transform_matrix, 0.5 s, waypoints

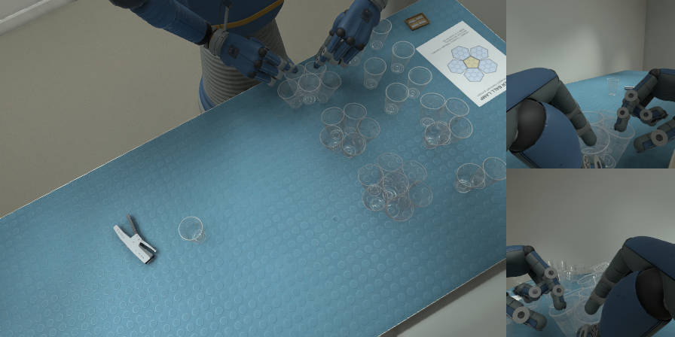R 504 66 95, 28 76 -59, 88 4 47, 9, tips 26 50 198, 29 99 200, 11 70 119, -19 65 106. L 520 174 97, 2 -67 -74, -82 42 -40, 8, tips 27 -50 198, 29 -99 200, 11 -70 119, -18 -65 106. Camera 1301 -192 1134, -43 3 -90, 32 94 -12
right matrix: -0.381 0.881 0.280 0.504 0.648 0.038 0.761 0.066 0.660 0.471 -0.586 0.095; gripper: 0.009; thumb: 0.026 0.050 0.198; index: 0.029 0.099 0.200; middle: 0.011 0.070 0.119; ring: -0.019 0.065 0.106
left matrix: -0.575 -0.818 0.019 0.520 -0.614 0.416 -0.671 0.174 0.541 -0.397 -0.742 0.097; gripper: 0.008; thumb: 0.027 -0.050 0.198; index: 0.029 -0.099 0.200; middle: 0.011 -0.070 0.119; ring: -0.018 -0.065 0.106

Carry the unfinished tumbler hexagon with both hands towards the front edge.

right matrix: -0.382 0.881 0.280 0.500 0.648 0.039 0.760 0.043 0.659 0.471 -0.586 0.179; ring: -0.019 0.065 0.107
left matrix: -0.576 -0.818 0.018 0.516 -0.613 0.416 -0.672 0.197 0.542 -0.398 -0.741 0.181; index: 0.029 -0.099 0.201; ring: -0.018 -0.064 0.106
